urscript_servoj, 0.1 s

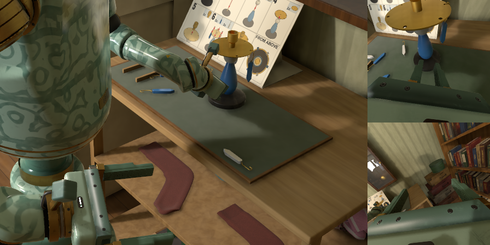R joints -52 46 41 125 -40 32 -86, 359 -391 1085, 87 49 -7, 46 -85 -25, 110. L joints -5 24 -23 108 2 -119 -62, 340 399 830, 27 79 -54, 84 -47 -27, 27. Torso joints 388. Base. Camera 513 -1008 1656, -15 81 -56, 98 21 4
servoj([-0.9047, 0.8000, 0.7193, 2.1828, -0.6910, 0.5536, -1.5037]) # right
rq_move(0) # right
servoj([-0.0944, 0.4257, -0.4001, 1.8864, 0.0292, -2.0792, -1.0845]) # left
rq_move(192) # left
set_torso([0.388])
set_base([0.000, 0.000, 0.0000])

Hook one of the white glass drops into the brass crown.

servoj([-0.9030, 0.8010, 0.7159, 2.1806, -0.6913, 0.5526, -1.5044]) # right
servoj([-0.2467, 0.6834, -0.5811, 2.0229, 0.0005, -1.9546, -1.1815]) # left
set_base([0.000, 0.000, -0.0002])
